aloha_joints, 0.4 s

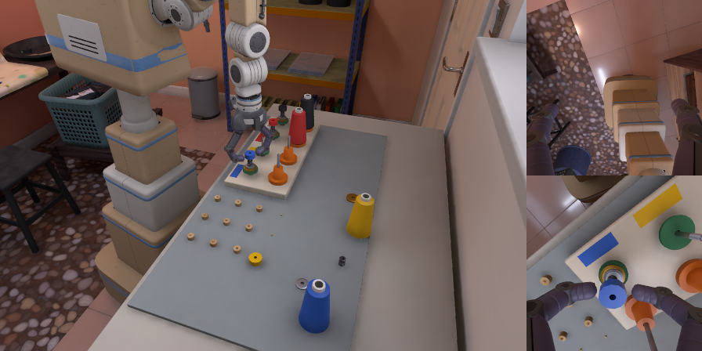R joints 13 135 -116 134 6 0 95, -59 -528 937, 0 0 -100, 92 -39 0, 35, tips 0 -26 130, 0 26 130. L joints 120 3 -121 73 -70 36 -112, 454 134 1057, 0 0 -100, 0 -100 0, 126, tips 0 75 146, 0 -74 147. Torso joints 547. Base. Camera -696 -1009 1480, 66 45 -60, 57 -82 0
[2.087, 0.051, -2.120, 1.276, -1.218, 0.625, -1.948, 1.00, 0.000, 0.075, 0.146, 0.000, -0.074, 0.147, 0.230, 2.357, -2.029, 2.333, 0.111, -0.001, 1.653, 0.28, 0.000, -0.026, 0.130, 0.000, 0.026, 0.130, 0.547, 0.000, 0.000, 0.000]

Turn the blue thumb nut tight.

[2.087, 0.051, -2.120, 1.275, -1.218, 0.625, -1.948, 1.00, 0.000, 0.075, 0.146, 0.000, -0.074, 0.147, 0.201, 2.349, -2.034, 2.340, 0.143, -0.004, 0.774, 0.27, 0.000, -0.026, 0.130, 0.000, 0.025, 0.130, 0.547, 0.000, 0.000, 0.000]
